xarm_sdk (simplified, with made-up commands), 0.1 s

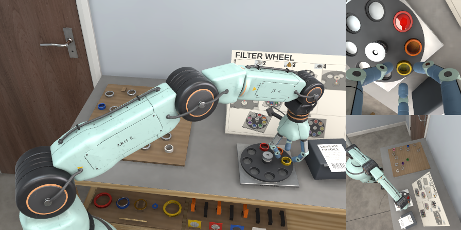R 280 -625 59, 0 0 -100, 20 -98 0, 40, tips 0 -28 147, 24 14 147, -24 14 147. Base. Camera -483 -313 829, 78 5 -63, 5 -100 -2
arm.set_servo_cartesian([280.0, -625.1, 59.2, -179.8, 0.2, 11.8])
arm.set_gripper_position(240)
arm.move_thumb(0.0, -28.2, 146.9)
arm.move_index(23.9, 14.0, 146.7)
arm.move_middle(-24.4, 14.0, 146.8)
base.move(0.0, 0.0, 0.0)

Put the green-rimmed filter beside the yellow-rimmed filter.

arm.set_servo_cartesian([290.9, -599.4, 74.7, -179.7, 0.0, 15.6])
arm.set_gripper_position(241)
arm.move_thumb(0.0, -28.8, 147.0)
arm.move_index(24.0, 14.2, 146.6)
arm.move_middle(-25.0, 14.7, 147.0)
base.move(-0.1, 0.0, 0.0)
